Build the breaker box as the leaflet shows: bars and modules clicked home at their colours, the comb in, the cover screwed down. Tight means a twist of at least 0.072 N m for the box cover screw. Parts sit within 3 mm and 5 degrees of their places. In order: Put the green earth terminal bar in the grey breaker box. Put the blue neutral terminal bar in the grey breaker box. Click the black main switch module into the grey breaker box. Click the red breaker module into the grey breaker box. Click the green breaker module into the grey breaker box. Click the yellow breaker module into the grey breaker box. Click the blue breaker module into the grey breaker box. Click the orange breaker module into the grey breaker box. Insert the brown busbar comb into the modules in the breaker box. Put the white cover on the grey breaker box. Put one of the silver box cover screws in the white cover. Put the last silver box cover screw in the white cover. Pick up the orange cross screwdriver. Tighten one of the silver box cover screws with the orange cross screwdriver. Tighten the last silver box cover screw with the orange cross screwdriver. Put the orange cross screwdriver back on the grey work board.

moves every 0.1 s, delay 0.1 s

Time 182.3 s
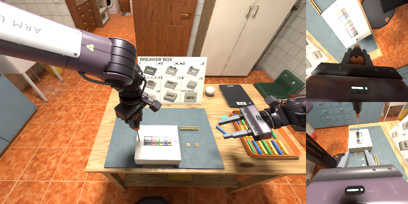C548 R564610310414551503503499600046e630560231 L484608317500600499440499420033e425501284

R499499499 L499493499501476500500
L498497498500454500500
L498499499500445500500
L498499499500444500500
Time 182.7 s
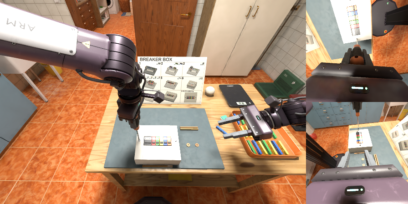C548 R564609310414551503503499600046e631560231 L484607317500600500504500400033e422504285

L499500498500444500500
L499500498500444500500e495510507
L499499498500443500500
L499499498500443500500
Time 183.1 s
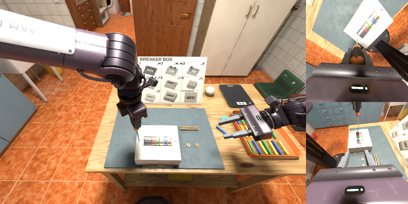C548 R564609310414551503503499600046e630560231 L484607317500600500579500439033e419509289

L499500498500443500500e497510507
L499500499500444500500
L499499498500444500500
L499499498500443500500e499509506
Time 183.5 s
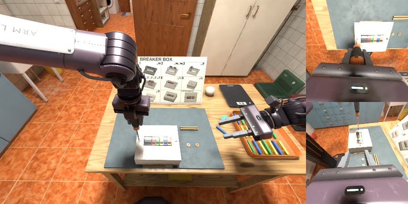C548 R564609310414551503503499600046e631560231 L484607317500600500600500509033e416514291

L499499498500443501500
L500500498500443501500e502505505
L500500499500444500500e503499501
L500499499500443500500
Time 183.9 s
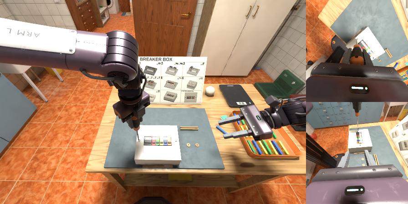C548 R564609310414551503503499600046e631560231 L484607317499600500548500588033e416515293

L500499499500443500500e503499501
L499500499500443500500e503497499
L499499499500444500500
L499499499500444500500e501500501
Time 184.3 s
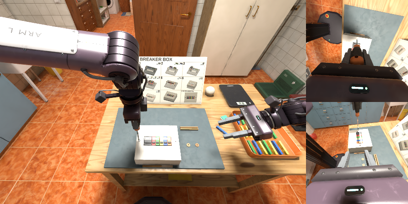C548 R564609310414551503503499600046e630560231 L484607317499600500474500597033e417516293

L499499500500443500500e502498500
L499499500500447500500
L499500499500467500500
hold
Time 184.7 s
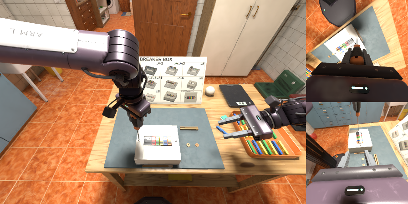C548 R564609310414551503503500600046e631560231 L484607317499600499417500555033e416517294

L499499499500498499500
hold
hold
hold
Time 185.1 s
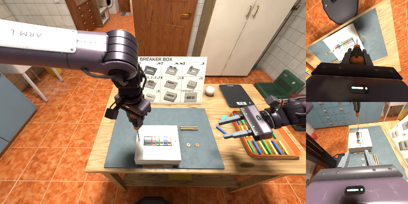C548 R564609310414551503503499600046e631560231 L484607317500600499416501555033e416518294

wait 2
L499504499
L499508499501502500500e504500502
L499506499501514500500
L499502499500529500500
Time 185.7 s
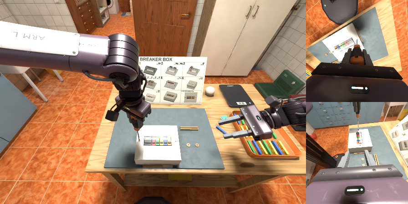C548 R564609310414551503503499600046e631560231 L484609317500600500425500567033e417517294

L499502499500542500500
L499502499500550500500e506492497
L499502498500553500500
L499502498500554500500e506490495
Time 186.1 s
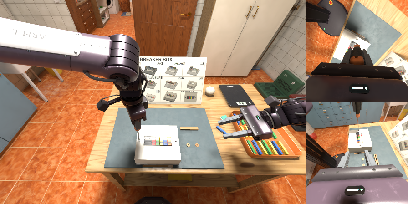C548 R564610310414551503503499600046e631560231 L484609317500600500491500600033e418514292

L499502498500554500500
L499502498500555500500e506491495
L498502498500555500500
L498502498500554499500e506490494
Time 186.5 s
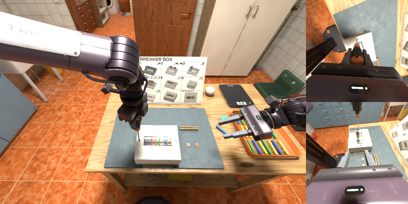C548 R564609310414551503503499600046e631560231 L484608317499600500567500574033e420509290

L498502498500554499500
L498502498500554500500
L498502498500554500500e508491494
L498502499500554500500
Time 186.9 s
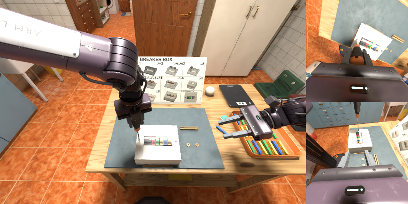C548 R564609310414551503503499600046e631560231 L484609317500600500600500502033e423505286

L498502499500555500500
L498502499500555500500e509490494
L498502499500554500500e506494497
L498502499500554500500
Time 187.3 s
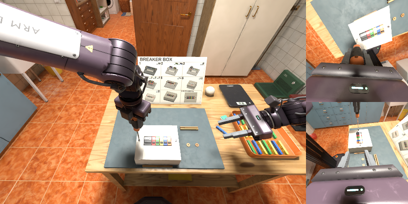C548 R564610311414551503503499600046e630560231 L484609317500600500569500428033e425501284

L498502499500554499500e500502502
L498502499500554499500e499503503
L498502499500555500500e500503503
L498502500500554500500
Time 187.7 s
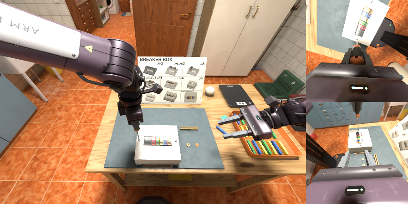C548 R564609310414551503503499600046e631559231 L484609317500600500494500400033e425501283

L499502500500554500500e501502503
L499502499500551500500e500504505
L498502499500532500500
hold
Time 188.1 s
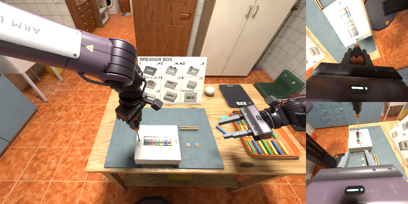C548 R564609311414551503503499600046e630560231 L484609317500600500441500419033e425501284

hold
hold
L499497499500500500500
L499494499500496500500
L499494499500476500500
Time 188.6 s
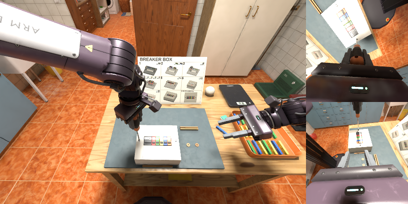C548 R564609310414551503503500600046e631560231 L484608317500600500442500419033e425501283

L498497498500455500500
L498499498500445500500
L499499499500443500500e494510508
L499499498500444500500
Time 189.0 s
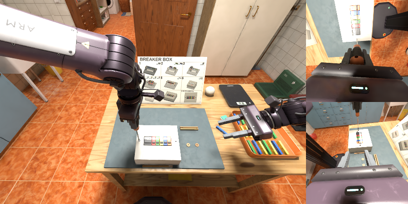C548 R564609310414551503503499600046e631560231 L484607317500600500515500401033e421505286

L500499498500444500500
L500500498500443500500e497510508
L499500498500443500500
L499499499500443500500
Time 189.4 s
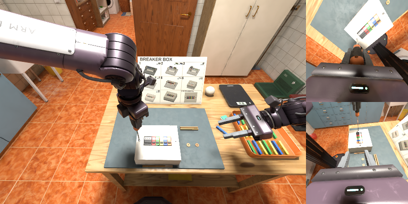C548 R564609310414551503503499600046e630560231 L484607317500600500585500447033e418510289

L500499499500443500500e499510507
L500500498500444501500
L499499498500444501500
L499499499500443500500e498509507
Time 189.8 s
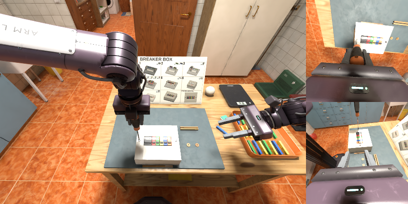C548 R564609310414551503503499600046e630560231 L484607316499600500595501531033e417514292

L500500500500443500500
L499500499500443500500e502502502
L499499499500443500500e503498499
L500499499500443500500e502501501
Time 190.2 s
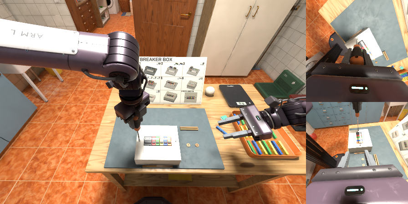C548 R564610310414551503503500600046e631560231 L484607317499600500547500588033e417515293

L500499499500444500500e503499501
L499499500500443500500e502500501
L499499500500443500500e500503502
L498500499500443500500e501500500
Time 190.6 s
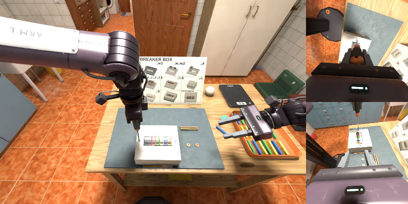C548 R564609310414551503503499600046e631560231 L484607317500600500453500589033e417516293

L498500499500447500500
L499499499500468500500
L499499499500489500500
hold
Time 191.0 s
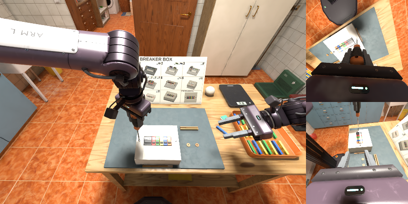C548 R564609310414551503503499600046e631560231 L484607317500600499416500555033e417517294

hold
hold
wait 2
L499504499
L499508498500502500500e503500502
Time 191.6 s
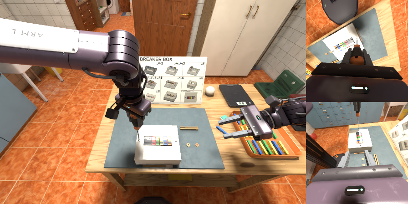C548 R564609310414551503503499600046e631560231 L484608317499600499416500555033e417517294

L499506498500514500500
L499502498500529500500
L499502498500541500500
L499502498500550500500e505492496
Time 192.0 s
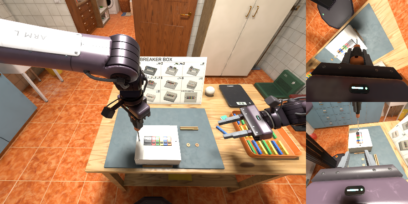C548 R564609310414551503503499600046e631560231 L484609317499600500443500582033e418516293

L498502498500554500500
L498502497500554500500e505490495
L498502497500554500500
L498502498500554500500e506491495
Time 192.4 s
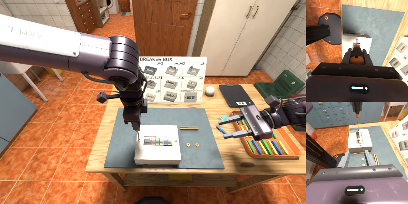C548 R564609310414551503503499600046e631560231 L484609317500600501531500595033e419511291

L498502498500554500500
L497502498500554500500e507490495
L497502498500555500500
L497502498500555500500
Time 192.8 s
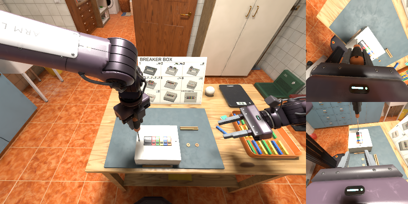C548 R564610311414551503503499600046e631560231 L484609317500600501586499551033e421507288

L497502499500554501500e510491494
L497502499500554501500
L497502499500554501500e511490494
L497502499500554501500e508495498
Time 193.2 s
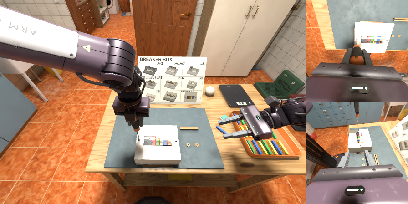C548 R564609310414551503503499600046e630560231 L484609317501600500596499472033e424502284

L497502500500554500500
L497502500500555500500e503501502
L498502500501555501500e503502503
L498502500501554501500
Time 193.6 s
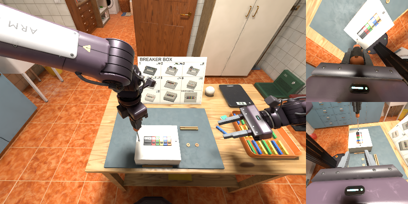C548 R564609311414551503503499600046e631560231 L484609317501600500544499410033e424502284

L498502500501554500500e503501502
L499502500501554500500
L499502500501554500500e503502504
L499502500501550500500
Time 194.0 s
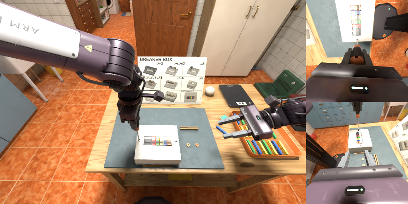C548 R564610311414551503503499600046e631560231 L484609318501600499456500410033e425501284

L499502500501532500500
hold
hold
hold
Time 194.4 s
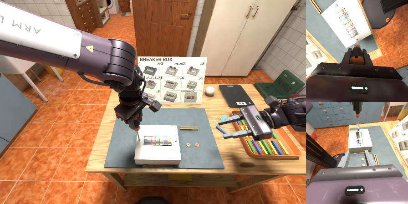C548 R564610311414551503503499600046e630560231 L484609318500600499440500420033e426501283

L498497500
L498494500500496500500
L498494499500476500500
L499497498500455500500
L499499498500445500500
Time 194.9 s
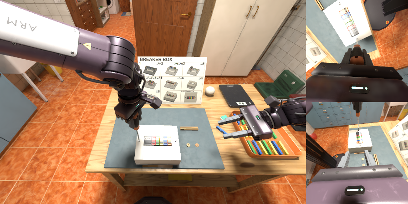C548 R564610310414551503503499600046e630560231 L483607317500600500472500404033e423502284

L498499498500443500500
L498499498500444500500e495509507
L499499498500444500500
L499500497500443501500
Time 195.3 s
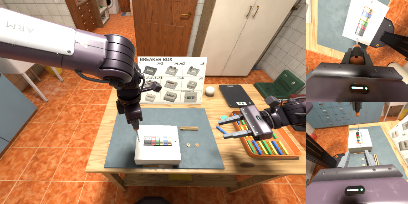C548 R564610310414551503503499600046e631560231 L483607317501600500555500417033e420507287

L499499498500443500500
L500499498500444500500e497509506
L500500498500444500500
L500500498500443500500
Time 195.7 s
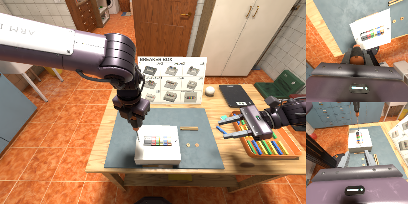C548 R564610310414551503503499600046e631560231 L484607317500600500597500477033e418511290

L500499498500443500500e499509507
L499499499500444500500
L500499499500443500500
L500500499500443500500e501507505
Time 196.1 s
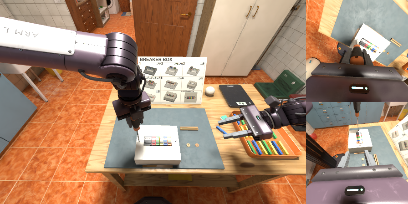C548 R564610310414551503503499600046e631560231 L484607317500600500580500560033e416516293

L500500499500443500500e505498500
L500499499500443500500
L500499499500444500500e503499501
L499500500499443500500e504497500
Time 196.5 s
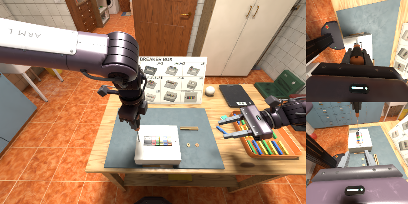C548 R564609310414551503503499600046e630560231 L484607317500600500506500600033e417516293

L499499500500443500500
L499499500500443500500e501501501
L498499500500447500500e502497499
L499499499500468500500
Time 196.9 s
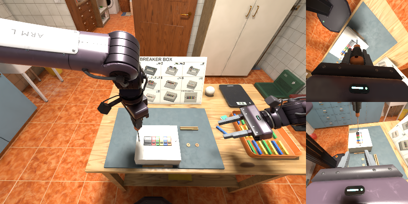C548 R564609310414551503503500600046e631560231 L484607317499600500422500562033e417515293

L500500498500489499500
hold
L498499499
hold
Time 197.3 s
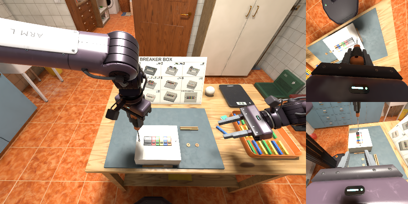C548 R564609310414551503503499600046e631560231 L484607317500600499416500554033e417516293

hold
hold
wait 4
L499504499
L499508499500502500500
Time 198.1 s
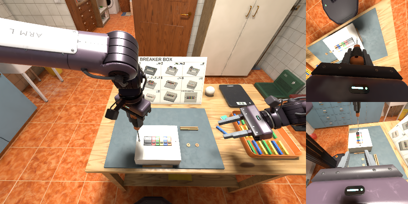C548 R564609310414551503503499600046e631560231 L484608317500600499416500554033e417517293

L499506499500514500500
L499503498500528500500e505495499
L499503498500541500500
L499503498500550500500
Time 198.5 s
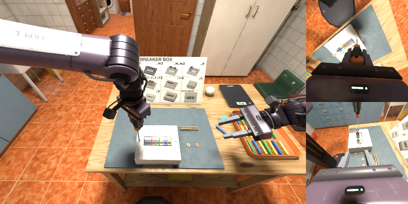C548 R564610310414551503503499600046e631560231 L484609317499600500443500582033e418515293

L499502498500554500500e506491495
L498502498500555499500
L498502498500555499500e506490495
L498502498500554500500
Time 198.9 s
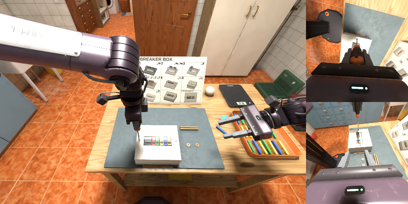C548 R564609310414551503503500600046e631559231 L484609317500600500511500599033e420510290

L499502498500554500500
L499502498500554500500e508491494
L498502499500555500500
L498502498500555499500e507490493
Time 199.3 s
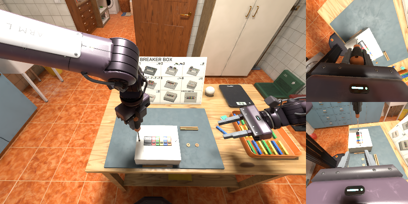C548 R564609310414551503503499600046e631560231 L484609317499600500586501551033e422506287

L498502498501554499500
L498502499501554500500
L498502499500554500500
L498502500500554500500e504497498
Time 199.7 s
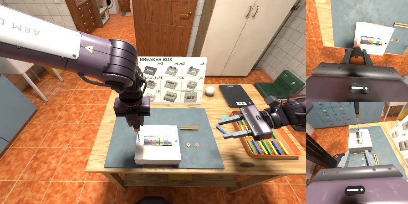C548 R564610311414551503503499600046e631560231 L484609317500600500596500472033e425502284

L498502499500555500500
L498502499500555500500e500502502
L498502499501554499500
L498502500500554499500e499503503
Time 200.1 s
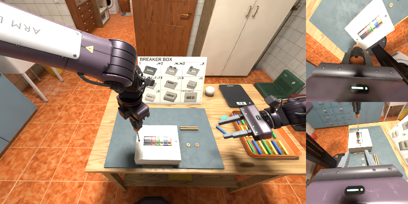C548 R564609310414551503503499600046e630560231 L484609317500600500545500411033e425501283

L499502500500555500500
L499502500500554500500e501503504
L499502499500554500500
L498502499500550499500e499503504
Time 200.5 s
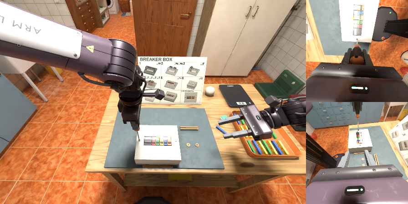C548 R564609311414551503503499600046e630560231 L484609317500600500475500403033e426501284

L498502499500531499500
L498502499500511500500e499505505
hold
hold
